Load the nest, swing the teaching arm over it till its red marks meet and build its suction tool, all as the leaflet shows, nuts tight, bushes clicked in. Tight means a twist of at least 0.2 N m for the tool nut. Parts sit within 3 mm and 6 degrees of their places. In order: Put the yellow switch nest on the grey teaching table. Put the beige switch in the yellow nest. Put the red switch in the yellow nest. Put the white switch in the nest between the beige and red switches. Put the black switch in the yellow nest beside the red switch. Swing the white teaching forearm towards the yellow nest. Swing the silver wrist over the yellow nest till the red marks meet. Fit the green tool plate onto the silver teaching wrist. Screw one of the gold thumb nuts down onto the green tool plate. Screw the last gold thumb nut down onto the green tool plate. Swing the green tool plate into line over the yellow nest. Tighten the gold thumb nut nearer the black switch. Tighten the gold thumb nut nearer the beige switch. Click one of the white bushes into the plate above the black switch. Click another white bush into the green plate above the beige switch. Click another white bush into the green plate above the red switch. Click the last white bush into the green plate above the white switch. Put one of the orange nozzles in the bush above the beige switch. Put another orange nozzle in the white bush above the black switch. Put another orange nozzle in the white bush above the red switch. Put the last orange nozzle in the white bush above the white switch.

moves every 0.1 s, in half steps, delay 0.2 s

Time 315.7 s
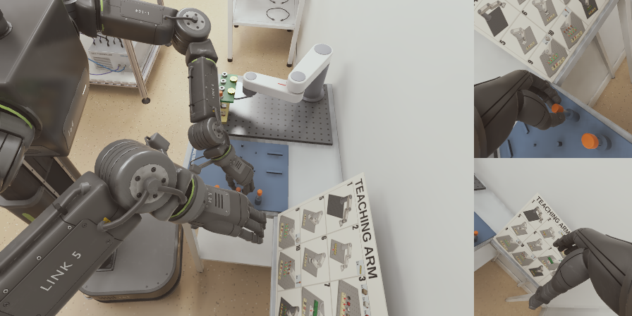C555 R497616297500600500600500506081t513490603i518589604m503590605r489590602l476588586e422585241 L504685351500600500410500544013t513474605i520448605m506449606r492466556l482467550e469619433

Lt500495498i499501499m499503498r500500499
Lt501490496i499503498m499505497r500500497l500500498
L496490501t501489496i499504498
L496474501i499505498m500505498
R499498501 L499456501i499506498r500500498l500500498
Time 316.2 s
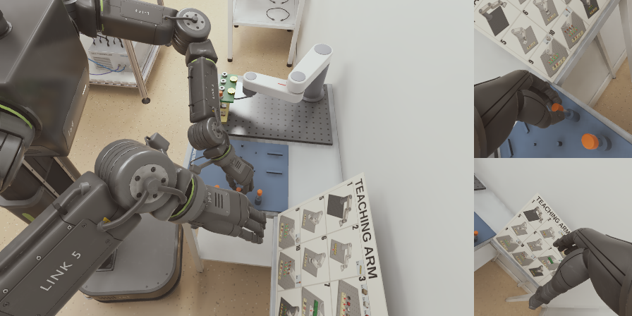C555 R497616297500600500600500506081t513490603i518589604m503590605r489590602l476588586e422585241 L504685351501600500410501543008t513471604i520450605m505452605r492466555l482467549e469619433

L499448501t500493498i499505499m500504499r500500498e508466503
L497450511501498501500r500500498l500500498
L494462528501496501500r500500498l500499498
L492472555501490501500r500500498
L490476582500486500500
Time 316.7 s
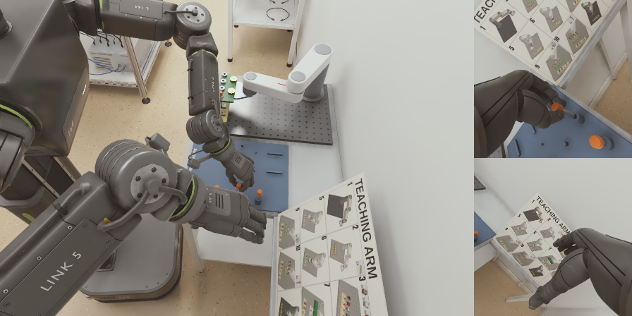C555 R497616297500600500600500506081t513490603i518589604m503590605r489590602l476588586e423585241 L504678351501600500410501543007t513471604i520451605m505453606r492467551l482467546e470615434

L487472609500480500500m500504498r500499498l500499498e475480590
L484468634500476500500t500491497i499505498e463472607
L482466650500474500500t500489497i499506498m500505498e449470620
L479464658500472500500r499499499e436466624
L479462661501470501500
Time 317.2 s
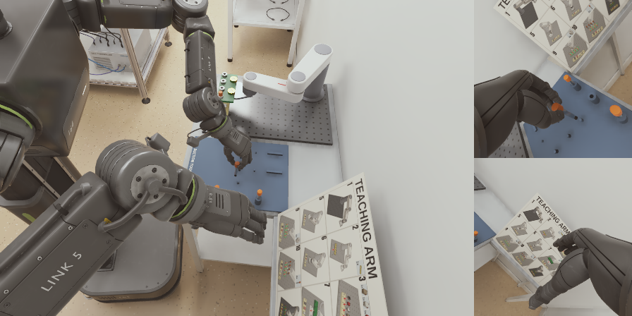C555 R497616297500600500600500506081t513490603i518589604m503590605r489590602l476588586e423585241 L502673367500600500406500534007t513471604i520451605m505453605r492466548l482465543e467611449

R497498500 L479462661501470501500t500489496
L479462661501470501500
L479464661501470501500
L479464661501470501500e387470593
L481462662501470501500e381472583
